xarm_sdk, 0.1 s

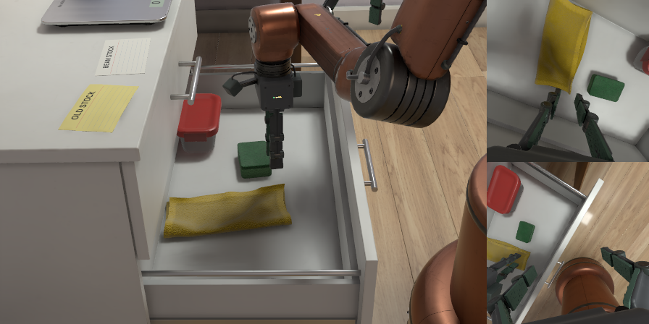R 510 14 273, 0 0 -100, 0 -100 0, 138. L 496 252 108, 1 0 -100, 81 -59 1, 35. Camera -300 1033 869, 62 -54 -57, -68 -73 -4
right.set_servo_cartesian([510.3, 13.8, 272.7, 180.0, 0.1, 0.0])
right.set_gripper_position(850)
left.set_servo_cartesian([495.5, 252.3, 108.3, 179.6, 0.0, 53.8])
left.set_gripper_position(216)

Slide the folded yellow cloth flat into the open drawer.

right.set_servo_cartesian([510.3, 13.9, 272.6, 180.0, 0.0, 0.0])
left.set_servo_cartesian([520.2, 246.5, 174.5, 180.0, 0.2, 53.8])
left.set_gripper_position(438)
